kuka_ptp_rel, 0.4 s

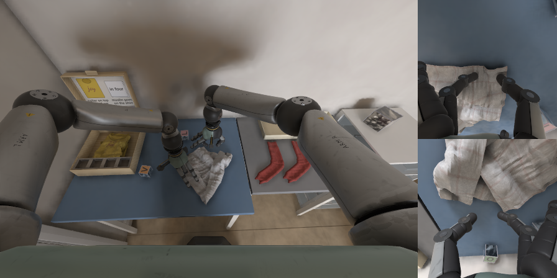R joints 79 3 -99 57 -74 -7 54, 607 -16 886, 5 -1 -100, 0 100 -1, 38, tips 0 -29 145, 23 102 129, 0 26 147, -23 103 129. L joints 86 27 -117 97 -62 -8 20, 484 139 855, 0 0 -100, 76 65 0, 33, tips 0 26 145, 23 -102 129, 0 -25 147, -23 -103 129. Torso joints 828. Base. Head 0 52. Camera 132 1 1547, 61 0 -79, 0 -100 0

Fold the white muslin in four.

R: GRIP(38.3)
L: PTP_REL {A1 -0.05, A2 -0.40, A3 0.35, A4 0.72, A5 -0.49, A6 -0.10, A7 1.06}
L: GRIP(40.7)
L: SET_thumb({thumb_x 0.0, thumb_y 2.4, thumb_z 0.0})
L: SET_middle({middle_x 0.0, middle_y -2.1, middle_z -0.4})
